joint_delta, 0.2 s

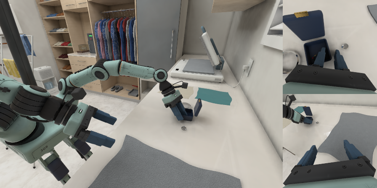R joints -18 8 -7 111 41 10 110, 468 -78 124, 69 44 -58, 54 -84 0, 88. L joints -15 53 -49 45 46 49 133, 651 228 25, 58 -16 -80, -31 -95 -4, 31. Torso joints 274. Camera 692 -311 407, -39 80 -45, 91 42 -3

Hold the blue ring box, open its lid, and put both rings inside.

R499500499500499500501500 L501500501500500500500500
